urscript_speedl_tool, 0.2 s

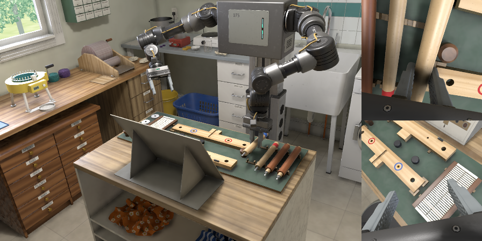R -136 623 1550, 22 74 -63, -94 0 -33, 80. L 257 756 1211, -5 100 -4, -80 -2 60, 23. Base. Camera 826, -4 46 89, 100 8 0

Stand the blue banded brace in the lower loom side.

speedl(in_tool([0.000, 0.000, 0.000, 0.00, 0.00, 0.00]), a=5) # right
rq_move(70) # right
speedl(in_tool([0.005, 0.106, -0.082, -0.24, 0.52, 0.23]), a=5) # left
rq_move(254) # left
set_base([0.000, 0.000, 0.00])
